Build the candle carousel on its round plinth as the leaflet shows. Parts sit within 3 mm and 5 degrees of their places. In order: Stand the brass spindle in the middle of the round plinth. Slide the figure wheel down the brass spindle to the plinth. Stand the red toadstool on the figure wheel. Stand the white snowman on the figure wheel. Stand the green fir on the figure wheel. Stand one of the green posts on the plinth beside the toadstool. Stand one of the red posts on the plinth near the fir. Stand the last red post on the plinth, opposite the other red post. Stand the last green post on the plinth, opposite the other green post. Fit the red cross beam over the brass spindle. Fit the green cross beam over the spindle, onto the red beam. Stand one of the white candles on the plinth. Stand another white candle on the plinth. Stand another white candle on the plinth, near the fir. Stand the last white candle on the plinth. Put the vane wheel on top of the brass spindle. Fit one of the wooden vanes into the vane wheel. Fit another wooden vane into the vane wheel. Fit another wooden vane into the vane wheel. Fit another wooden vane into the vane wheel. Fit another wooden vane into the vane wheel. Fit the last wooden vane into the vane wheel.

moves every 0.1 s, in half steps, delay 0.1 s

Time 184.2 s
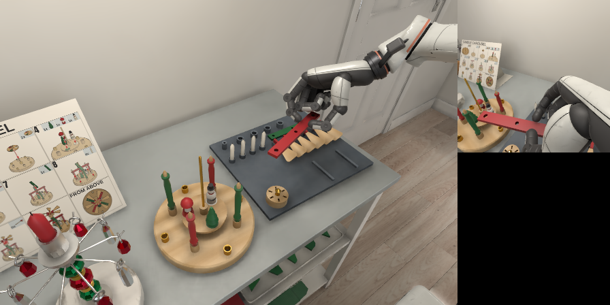C543 R540605388462579453422500562007t525546655i525585656m509564589r486561579l469559572e602535301

R410458467497480503500
R406460466497478503500
R404466465497478503500
R404470465497480503500
R404478465497480503500
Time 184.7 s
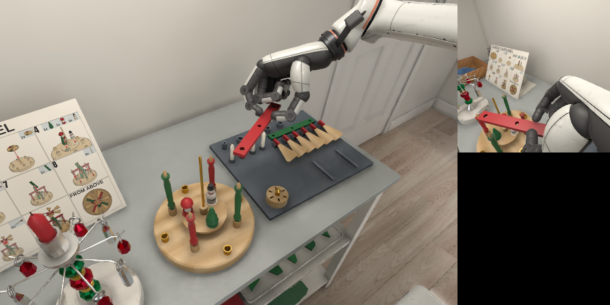C543 R515595379472578444410500545007t525546655i525585656m509564589r486561579l469559572e595537306

R404482465497478503500
R402490465497478503500
R403500463497480503500
R419512469497484503500
R449524481497490503500
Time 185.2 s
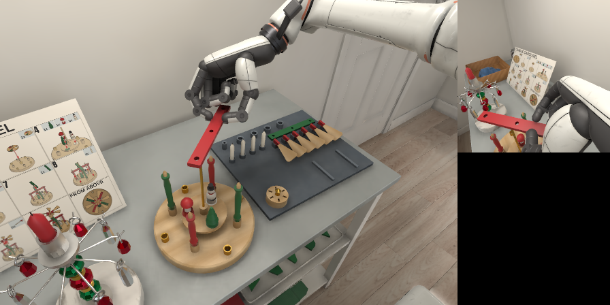C543 R489592369485577438403501525007t525546655i525585656m509564589r486561579l469559572e583542316

R475522490499496504500
R494512498500500503500
hold
hold
R503498500
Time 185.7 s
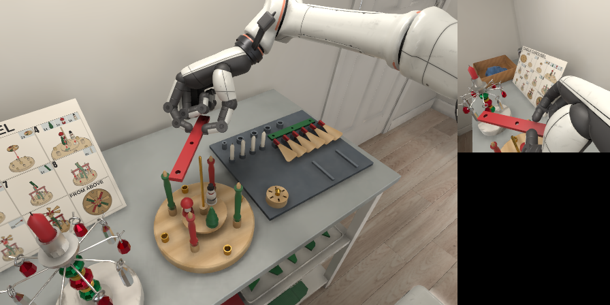C543 R483596367487576437402500521007t525546655i525585656m509564589r486561579l469559572e581544317

hold
hold
R504498501
hold
hold
hold
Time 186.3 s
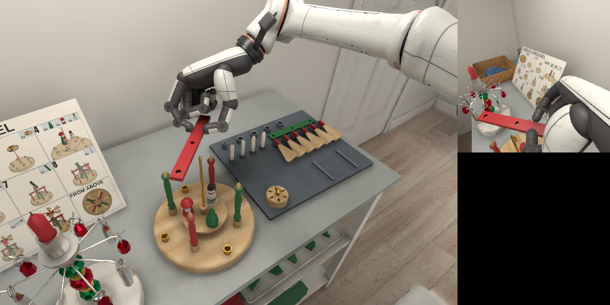C543 R484596367486576437402500521007t525546655i525585656m509564589r486561579l469559572e581543317

R512500489503500500500
R521502481504500498500
R521504481504500498500
R516506487
R509504492501500498500
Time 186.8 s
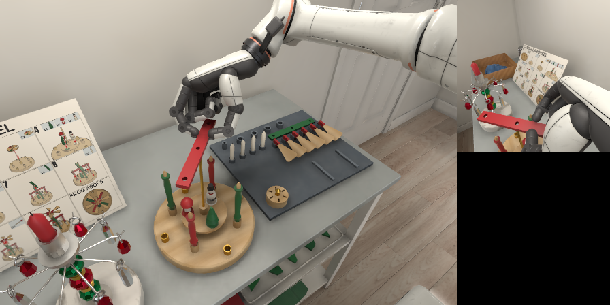C543 R487597364487578439402500521007t525546655i525585656m509564589r486561579l469559572e584541313

hold
hold
hold
R503500500
R503504500
R503506500
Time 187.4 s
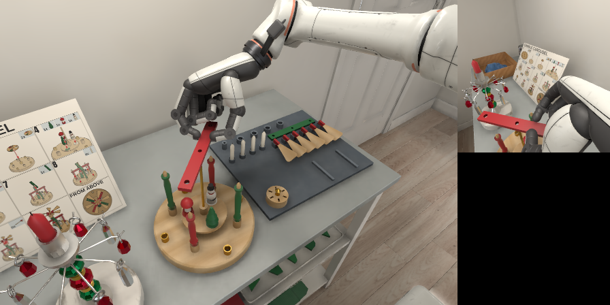C543 R488598363487578439402501521007t525546655i525585656m509564589r486561579l469559572e584541312

R501506498
R501506498
R504506498
R504506498
R503506500
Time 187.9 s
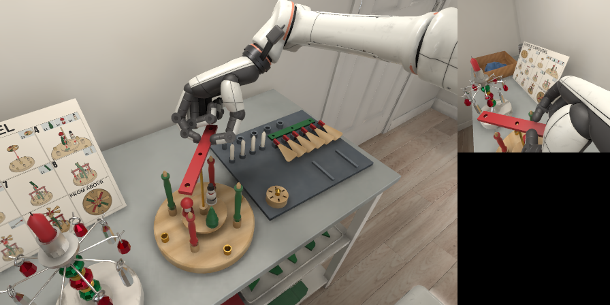C543 R488600363487578439402501521007t525546655i525585656m509564589r486561579l469559572e584541313

R501506498
hold
hold
hold
R501514498
R501532498
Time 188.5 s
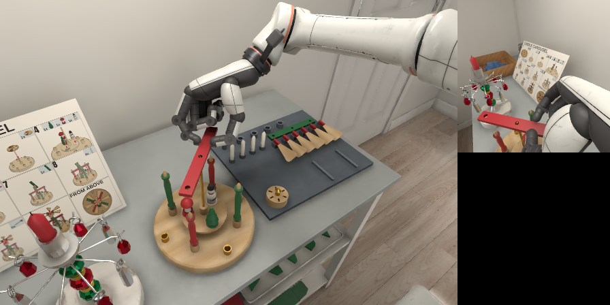C543 R487602363487578439402501521007t525546655i525585656m509564589r486561579l469559572e584541313

R500546497
R498552499
R501544498
R503532500
R503514500
